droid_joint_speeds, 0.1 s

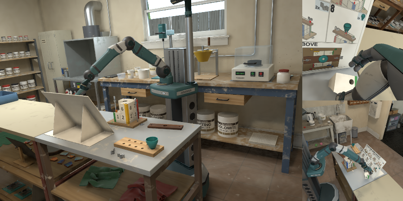R joints 12 42 85 22 16, 706 -113 919, -5 18 -98, 90 -42 -12, 62, tips 15 9 125, 24 86 126, 7 86 126. Torso joints 612. Base. Camera 1182 1421 1346, -55 -79 -26, -81 59 -8

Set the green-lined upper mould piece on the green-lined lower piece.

[0.00, 0.03, -0.03, 0.00, 0.07, 0.36, 0.000, -0.036, 0.000, 0.000, 0.000, 0.000, 0.000, 0.018, -0.010, 0.000, 0.000, 0.000, 0.00]
